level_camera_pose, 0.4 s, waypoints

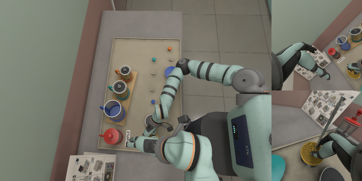R 24 926 29, 19 91 -38, -90 0 -44, 4, tips 13 29 105, 13 52 105, 5 37 55. L -4 543 3, 0 100 0, 100 0 -7, 81, tips 13 10 103, 18 -89 104, 3 -90 105. Base. Camera 1854, -6 95 32, 100 7 0
R506732257519591462410500456004t500500500i500500500m500500500 L499636251500600500600500493081t500500500i500500500m500500500 B500500500

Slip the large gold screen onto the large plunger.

R506733257519591462410500456000t500507498i501493498
